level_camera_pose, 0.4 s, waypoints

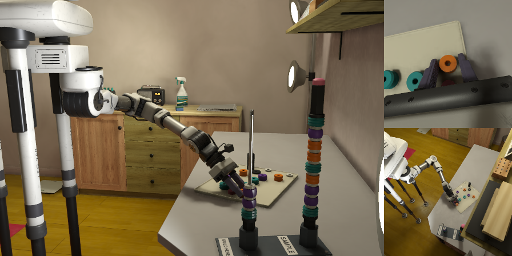R 168 471 1175, 64 67 -36, -49 -1 -87, 40. Base. Camera 499, 0 21 98, 100 1 0
R542618544564567464451499413040 B500500500

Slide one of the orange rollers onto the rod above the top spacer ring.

R542618544564567464451499413000
